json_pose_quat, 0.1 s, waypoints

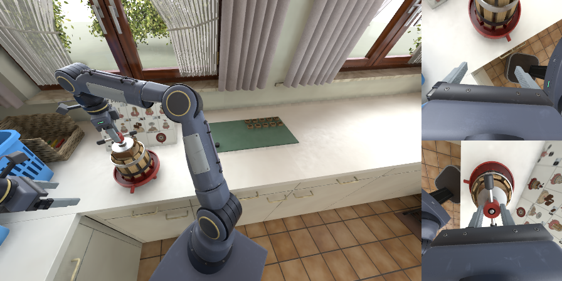R 542 -219 275, 0 0 -100, 85 -53 0, 37. L 523 13 217, 3 -42 -91, -100 -8 0, 110. Base. Head -59 46. Camera 15 -69 664, 36 -59 -72, -86 -52 0
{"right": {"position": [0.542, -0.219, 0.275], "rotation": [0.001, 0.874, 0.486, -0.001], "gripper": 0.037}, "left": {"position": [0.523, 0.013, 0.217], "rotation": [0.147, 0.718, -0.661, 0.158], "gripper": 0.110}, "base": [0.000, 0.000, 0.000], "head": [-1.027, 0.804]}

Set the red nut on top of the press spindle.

{"right": {"rotation": [0.000, 0.980, 0.197, -0.002], "gripper": 0.028}, "left": {"position": [0.523, 0.014, 0.217], "rotation": [0.144, 0.721, -0.659, 0.157]}, "head": [-1.012, 0.804]}
